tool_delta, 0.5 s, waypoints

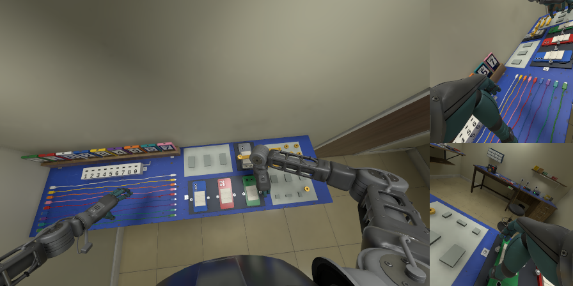R 252 782 74, 16 99 0, 12 -2 -99, 69, tips 15 6 124, 24 89 125, 6 92 125, -10 40 66. L -423 708 -27, 1 100 0, -44 0 -90, 96, tips 15 12 123, 21 -106 124, 4 -106 125, -13 -107 122. Base. Head -9 69. Camera 864, 0 93 36, 100 0 0

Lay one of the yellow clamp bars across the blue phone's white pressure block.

R610412529501483501464t500517500i500481500m500480500r500500499 L500500500 B500500500 E499500
